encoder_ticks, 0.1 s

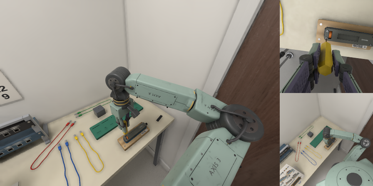R joints 75 102 -66 127 -65 101 -156, 564 -53 162, 0 0 -100, 54 -84 0, 20. Torso joints 619. Base. Camera 240 -26 567, 79 -25 -57, -30 -95 0
2907,3211,1294,3498,1303,3192,278,20,619,0,0,2048

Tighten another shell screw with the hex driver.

2909,3213,1290,3499,1302,3187,299,0,619,0,0,2048
